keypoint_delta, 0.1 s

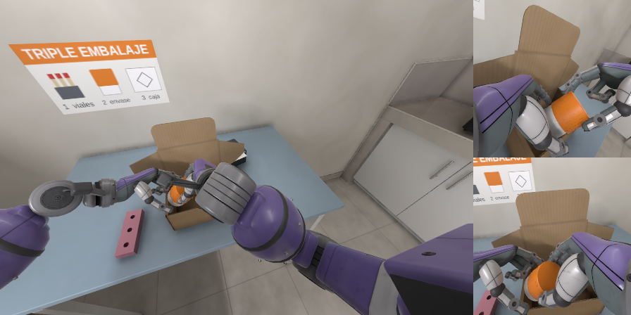R -133 338 257, -59 80 8, 9 -3 100, 51, tips 14 9 124, 24 75 125, 6 75 126, -11 43 55. L -171 372 259, 79 61 -10, -14 1 -99, 52, tips 15 -1 124, 15 -93 125, 6 -44 74, -10 -40 66. Base. Camera 529, 0 67 74, 100 0 0

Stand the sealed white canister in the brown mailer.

R500500500501499514499500485t502536493i498481496m500484495r500500500 L478481502497508503498501511t500503500i500497500m500500500r500500499 B500500500
